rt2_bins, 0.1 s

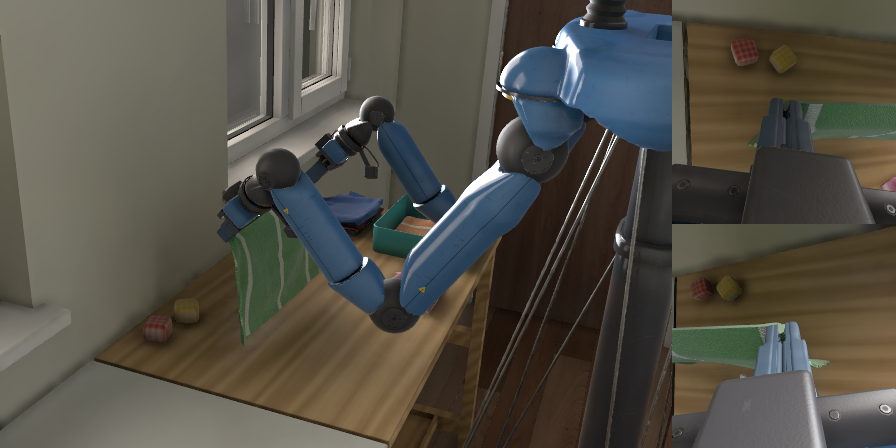R 607 -11 274, 61 26 -74, 17 -97 -20, 4. L 604 309 275, 62 -26 -74, -16 -97 20, 4. Base. Camera -154 1469 875, 39 -84 -39, -90 -43 4

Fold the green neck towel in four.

0 133 129 127 128 129 128 248 133 128 127 128 129 128 249 128 128 128
